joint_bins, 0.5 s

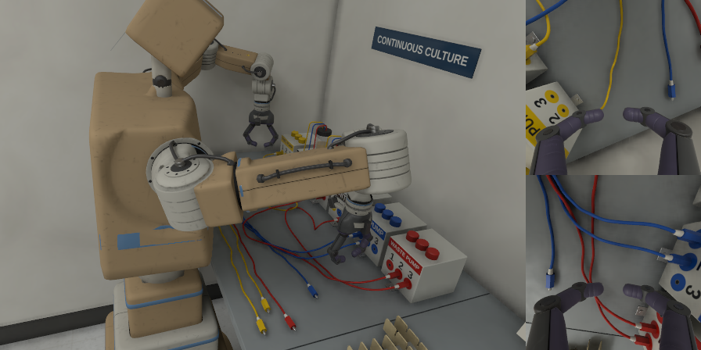R joints 109 21 -112 94 -71 12 151, 428 -191 47, 4 1 -100, 98 20 4, 25, tips 0 -21 130, 0 20 131. L joints 120 51 -127 84 -75 19 93, 428 444 77, 3 -2 -100, -89 46 -3, 24, tips 0 21 130, 0 -20 130. Torso joints 423. Base. Camera -56 -786 635, 34 82 -46, 94 -34 7

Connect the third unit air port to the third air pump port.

123 130 132 125 120 131 159 50 128 128 128 128 128 128 128 134 123 108 118 131 126 49 128 128 128 128 128 128 128 128 128 128
